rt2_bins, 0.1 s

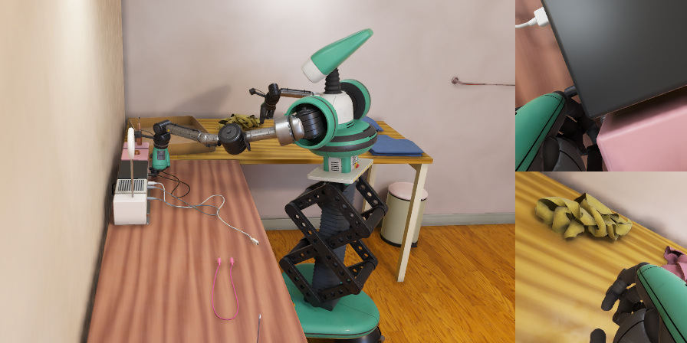R 526 -312 132, 15 8 -99, 50 -86 0, 12, tips 17 28 106, 18 66 108, 6 44 74, -10 40 66, -21 39 59. L 712 312 29, 61 -36 -71, 55 -45 70, 0, tips 10 -39 104, 19 -56 108, 7 -45 63, -11 -43 56, -22 -41 51. Base. Camera -614 1887 893, 42 -82 -38, -87 -48 7

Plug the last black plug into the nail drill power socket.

0 128 128 128 128 128 128 225 128 128 128 128 128 128 128 128 128 128 128 128 128 128 128 128 128 128 125 131 131 255 128 128 128 128 128 128 128 128 128 128 128 128 128 128 128 128 128 128
